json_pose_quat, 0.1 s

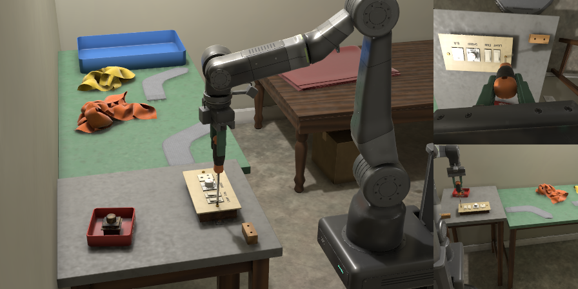R 450 -126 211, 0 0 -100, -14 99 0, 31. Base. Camera 758 1290 960, -19 -87 -45, -98 22 -1
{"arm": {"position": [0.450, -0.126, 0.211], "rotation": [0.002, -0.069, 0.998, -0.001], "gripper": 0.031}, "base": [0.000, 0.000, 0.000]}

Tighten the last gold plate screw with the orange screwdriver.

{"arm": {"position": [0.450, -0.127, 0.211], "rotation": [0.002, -0.071, 0.997, -0.002], "gripper": 0.022}}
